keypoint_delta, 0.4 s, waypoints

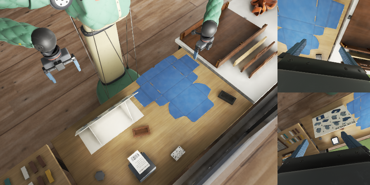R -368 773 551, 6 100 -4, 87 -3 49, 110. L 350 1091 914, 0 100 0, 77 0 63, 110. Base. Camera 1333, -5 87 50, 100 5 0

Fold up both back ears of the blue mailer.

R487596491536514505556467440 L500500500 B500500500
